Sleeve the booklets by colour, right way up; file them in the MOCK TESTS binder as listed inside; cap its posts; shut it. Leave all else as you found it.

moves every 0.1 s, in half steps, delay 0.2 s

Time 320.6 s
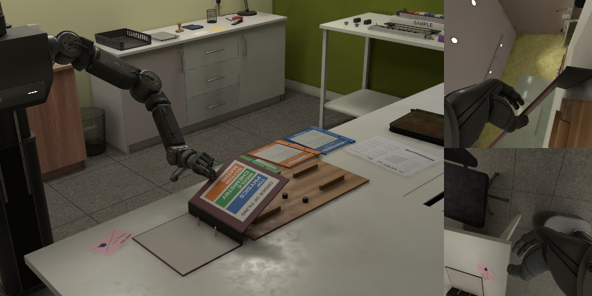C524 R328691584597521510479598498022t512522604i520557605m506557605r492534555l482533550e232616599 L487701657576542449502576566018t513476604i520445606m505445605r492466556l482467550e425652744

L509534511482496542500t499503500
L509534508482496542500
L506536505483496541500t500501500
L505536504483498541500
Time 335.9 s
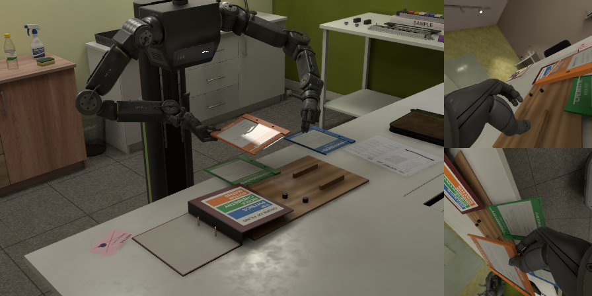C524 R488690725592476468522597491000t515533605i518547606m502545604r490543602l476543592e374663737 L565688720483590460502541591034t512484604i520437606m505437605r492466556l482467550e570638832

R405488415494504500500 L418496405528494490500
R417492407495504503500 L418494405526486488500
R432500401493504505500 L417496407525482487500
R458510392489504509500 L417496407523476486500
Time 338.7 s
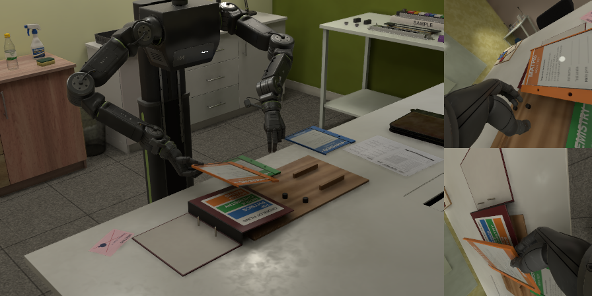C524 R476698671595487471503595470001t511533604i518547605m505547605r489546602l476543592e375643715 L534688685501600491490509599034t512484604i520437606m505437605r492466556l482467550e550630784

R500496503498500499500t506542469m499489494 B506482501
B509472501
B512462501
B514454502
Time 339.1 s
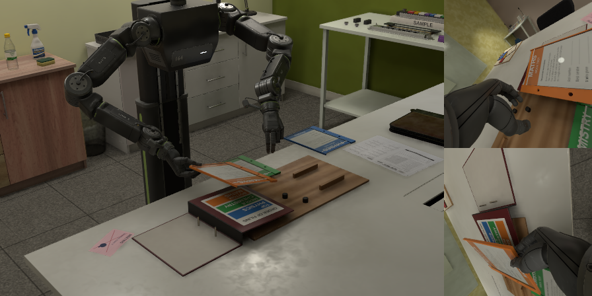C524 R472697666595487471504595470001t511533604i518547605m505547605r490546602l476543592e371643709 L531687680501600491490509599034t512484604i520437606m505437605r492466556l482467550e546630778

B516449502
B517445502
B517442502
B517442502
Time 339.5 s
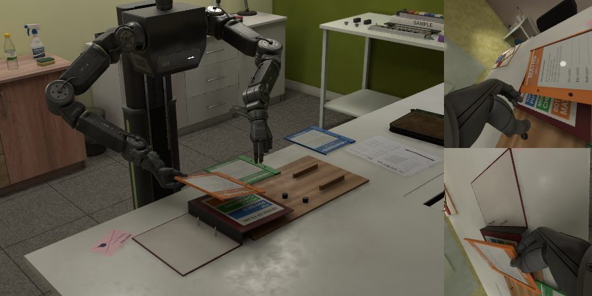C524 R462698649595487471504595470001t511533604i518547605m505547605r490546602l476543592e363643695 L521688663501600491490509599034t512484604i520437606m505437605r492466556l482467550e537630764

L499498504 B517444502
B517448502
B515453502
B512460502
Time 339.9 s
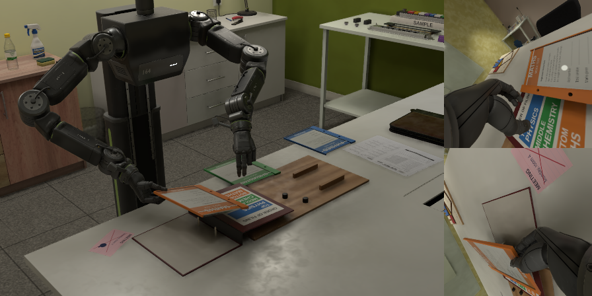C524 R449698626595487472504595470001t511533604i518547605m505547605r490546602l476543592e349643672 L507688641501600491489509599034t512484604i520437606m505437605r492466556l482467550e523630743

B509469501
B506479500
B503490500
hold
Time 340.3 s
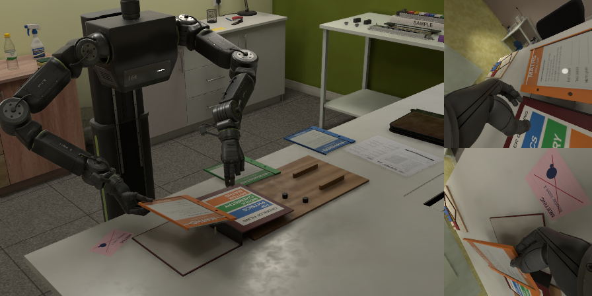C524 R440698612595487472504595471001t511533604i518547605m505547605r490546602l476543592e340643656 L499688627501600492489509599034t512484604i520437606m505437605r492466556l482467550e514630727

hold
Rt507542469r501495498
hold
hold
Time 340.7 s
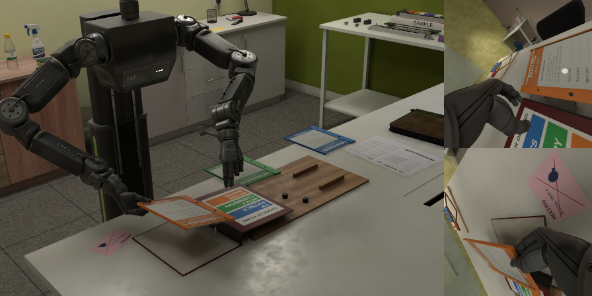C524 R440697612595487473504595470001t511533604i518547605m505547605r490546602l476543592e338643654 L499687626501600491489509599034t512484604i520437606m505437605r492466556l482467550e513630725

hold
hold
R502500504
R503522508 L505498512
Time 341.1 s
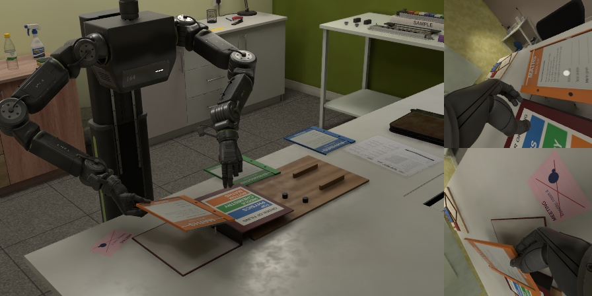C524 R440698611595487472504595470001t512533604i518547605m505547605r490546602l476543592e338643654 L498688626501600491489509599034t512484604i520437606m505437605r492466556l482467550e512630725

R505544512 L507498517500498500500
R505540512 L507498517
hold
R502504504
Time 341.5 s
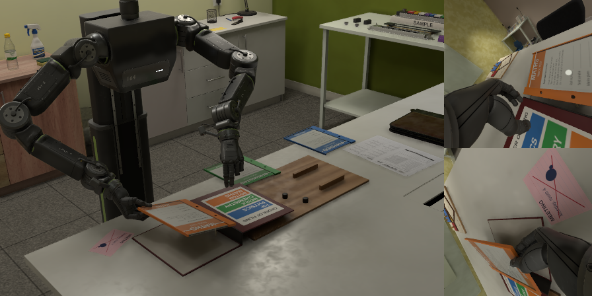C524 R440703612595487473504595470001t512533604i518547605m505547605r490546602l476543592e339647655 L499688627501600491488509599034t512484604i520437606m505437605r492466556l482467550e513630726

hold
hold
R497506503505504497500
R495514503510510495500
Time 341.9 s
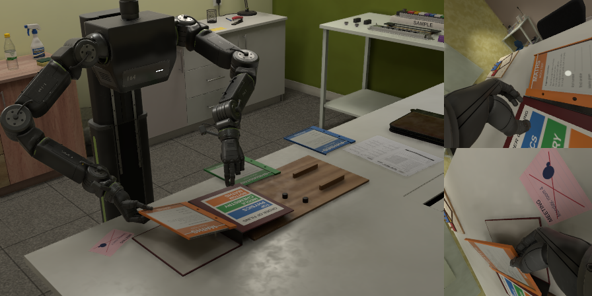C524 R441705613595487472504595470001t512533604i518547605m505547605r490546602l476543592e340649657 L499687628501600491488509599034t512484604i520437606m505437605r492466556l482467550e514630727

R493520505510510495500
R496518505507508498500
R497518503
R500518503
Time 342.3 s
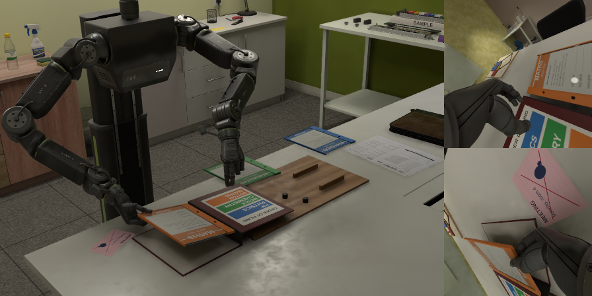C524 R440707613594487467505597475001t512533604i518547605m505547605r490546602l476543592e340651658 L499687628501600491488509599034t512484604i520437606m505437605r492466556l482467550e514630727

R500516503
R500516503
hold
hold
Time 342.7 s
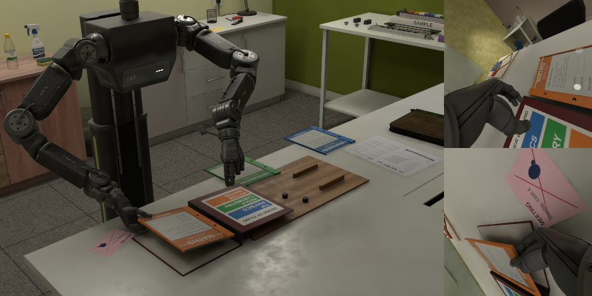C524 R440711613593488466504597476001t512533604i518547605m505547605r490546602l476543592e341654659 L499687628501600491488509599034t512484604i520437606m505437605r492466556l482467550e514630727

hold
hold
hold
R505498504501498511500
R505500504503498527500t507542469r500496499
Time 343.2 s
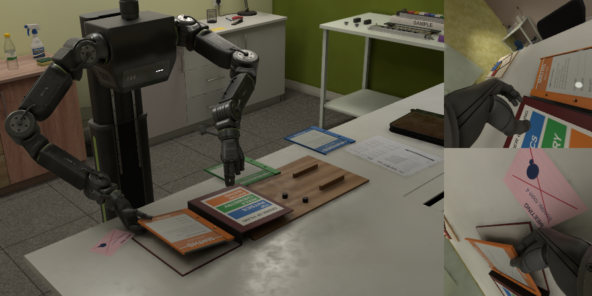C524 R439712613593488466504597476001t512533604i518547605m505547605r490546602l476543592e341655660 L499687628501600491488509599034t512484604i520437606m505437605r492466556l482467550e514630727

R502504501505498536500
R494506500509498542500
R494506500510498543500
R494504500513498543500i498473484r501494498
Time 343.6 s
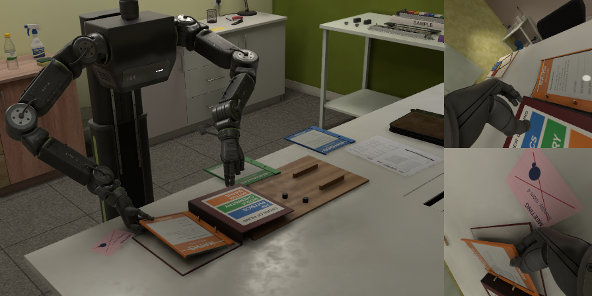C524 R440713613594503467489597478001t512534604i518547606m505547605r489546602l476543592e345646651 L499688628501600491488509599034t512484604i520437606m505437605r492466556l482467550e514630727

R497502500517500539500
R499500502521502537500t506540471i498471483m499487494r501494497
R502500501522504535500
R503500503525504535500t505538472i498469482m501487493r501494497
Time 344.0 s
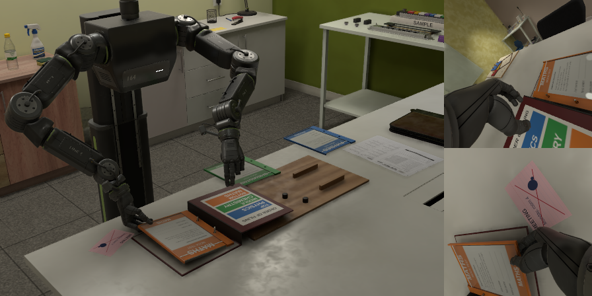C524 R439715612591528469466593487000t513536603i518549606m504548605r489546603l476543592e351635642 L499687628501600491488509599034t512484604i520437606m505437605r492466556l482467550e514630727

R503498503525506535500
R503498503525506532500t503531482i499475488m502491496r500497499
R503498503519504524500t500512495i499491497m499496498r500499500
Rt499500500i499500500m497499499r500501500l500501500
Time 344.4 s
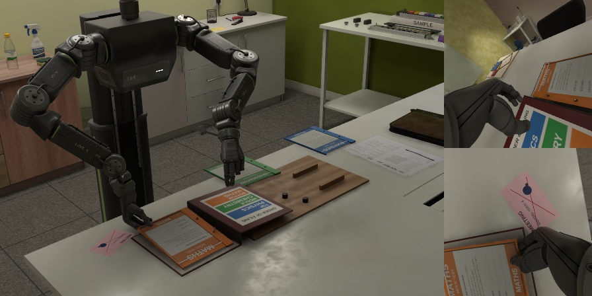C524 R439716612582550472448585501000t514536603i518550606m504548606r490544602l476543592e359629637 L499687628501600491488509599034t512484604i520437606m505437605r492466556l482467550e514630727

Rt500499500i500501500m498500499r500502500l500502500
Rt500499500m499500499r500503500l500503500
Rt500499499i501500499m499501499r500504500l500503500
R500498503t500494500i500502499m500504499r500505500l499507500
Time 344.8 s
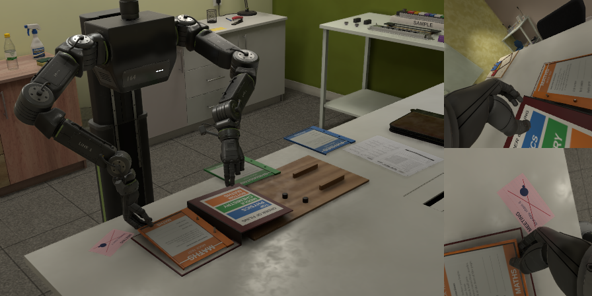C524 R439716613577558475442581507006t514534604i517554607m500550606r489545602l476545592e362627635 L499688628501600491488509599034t512484604i520437606m505437605r492466556l482467550e514630727

Rt499490500i500504498m501506498r500508500l500510500
Rt499491501m501504500l501507500
Rt499495501i501501499m502501500l501505500
R500498503502502501500
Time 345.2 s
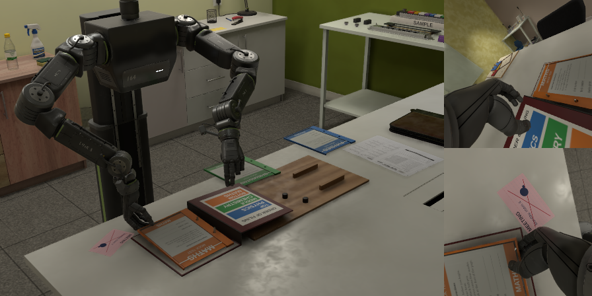C524 R439716613577559475441581507017t513527604i517558605m501555605r489552602l476553592e363627635 L499687628501600491488509599034t512484604i520437606m505437605r492466556l482467550e514630727

R496500505510508501500i501498500
R492500503518514500500m501499500l500501500
R485502505516512500500i500498500m501499500
R479502509510508501500i500498500
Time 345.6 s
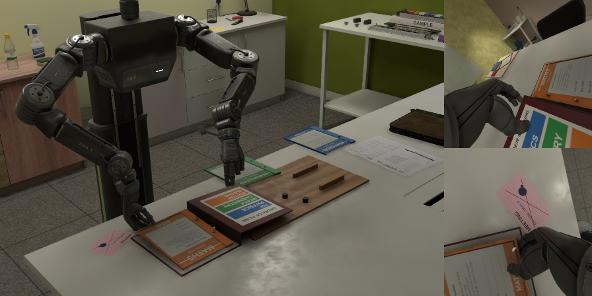C524 R439717613576560475441580512021t513523605i518558605m502556605r489555602l477556592e363627635 L499687628501600491488509599034t512484604i520437606m505437605r492466556l482467550e514630727

R475502510
R477500512i499498500
R483500507i499498500
Ri500498500
